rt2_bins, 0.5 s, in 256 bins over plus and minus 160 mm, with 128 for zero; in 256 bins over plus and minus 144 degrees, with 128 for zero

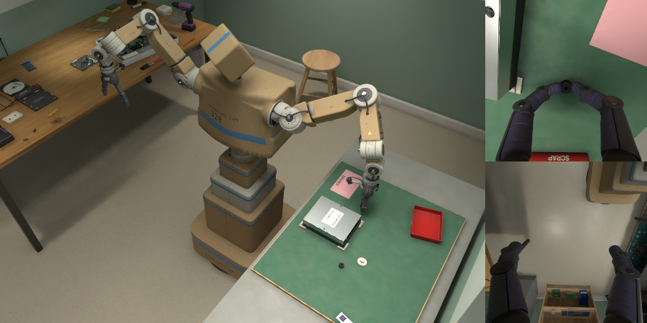R 309 -468 268, 0 0 -100, 0 100 0, 126, tips 0 -74 146, 0 74 147. L 41 637 33, 0 -1 -100, -94 -35 0, 13, tips 0 15 146, 0 -15 146. Base. Camera 1207 914 1386, -57 -43 -70, -59 81 -2

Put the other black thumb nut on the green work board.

0 128 128 128 128 128 128 0 128 128 128 128 128 128 128 128 126 128 128 128 224 128 138 132 128 114 133 128 128 128
